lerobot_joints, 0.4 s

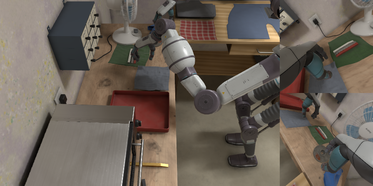R joints 85 79 -64 115 75 -51 11, 661 -380 933, 0 -1 -100, 89 45 0, 47, tips 21 24 153, 30 92 155, 6 92 155. L joints 78 14 -51 100 20 -96 51, 776 -66 915, 0 1 -100, -100 3 0, 55, tips 21 -20 153, 30 -96 155, 6 -95 155. Torso joints 435. Base. Camera 677 1075 1855, 8 -67 -74, -100 -7 -4
{"right_j1.pos": 85.0, "right_j2.pos": 78.7, "right_j3.pos": -64.0, "right_j4.pos": 115.1, "right_j5.pos": 75.3, "right_j6.pos": -50.9, "right_j7.pos": 10.7, "right_grip.pos": 39, "right_thumb_x.pos": 21.2, "right_thumb_y.pos": 24.4, "right_thumb_z.pos": 152.9, "right_index_x.pos": 29.9, "right_index_y.pos": 91.6, "right_index_z.pos": 154.5, "right_middle_x.pos": 6.0, "right_middle_y.pos": 91.8, "right_middle_z.pos": 154.8, "left_j1.pos": 77.9, "left_j2.pos": 14.2, "left_j3.pos": -51.5, "left_j4.pos": 99.9, "left_j5.pos": 19.7, "left_j6.pos": -96.3, "left_j7.pos": 51.2, "left_grip.pos": 46, "left_thumb_x.pos": 21.1, "left_thumb_y.pos": -20.5, "left_thumb_z.pos": 153.4, "left_index_x.pos": 29.9, "left_index_y.pos": -95.6, "left_index_z.pos": 154.9, "left_middle_x.pos": 5.6, "left_middle_y.pos": -95.5, "left_middle_z.pos": 154.7, "t1.pos": 435.3, "forward.pos": 0.0, "left.pos": 0.0, "turn_left.pos": 0.0}

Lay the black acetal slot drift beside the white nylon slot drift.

{"right_j1.pos": 85.0, "right_j2.pos": 78.6, "right_j3.pos": -64.1, "right_j4.pos": 115.0, "right_j5.pos": 75.2, "right_j6.pos": -51.0, "right_j7.pos": 10.8, "right_grip.pos": 39, "right_thumb_x.pos": 21.3, "right_thumb_y.pos": 24.2, "right_thumb_z.pos": 153.0, "right_index_x.pos": 29.9, "right_index_y.pos": 91.7, "right_index_z.pos": 154.5, "right_middle_x.pos": 6.0, "right_middle_y.pos": 91.9, "right_middle_z.pos": 154.7, "left_j1.pos": 73.7, "left_j2.pos": 24.0, "left_j3.pos": -47.7, "left_j4.pos": 111.2, "left_j5.pos": 23.7, "left_j6.pos": -98.9, "left_j7.pos": 50.6, "left_grip.pos": 46, "left_thumb_x.pos": 21.2, "left_thumb_y.pos": -21.1, "left_thumb_z.pos": 153.4, "left_index_x.pos": 29.9, "left_index_y.pos": -95.0, "left_index_z.pos": 154.9, "left_middle_x.pos": 5.7, "left_middle_y.pos": -94.8, "left_middle_z.pos": 154.9, "t1.pos": 436.0, "forward.pos": 0.1, "left.pos": 0.0, "turn_left.pos": 0.0}
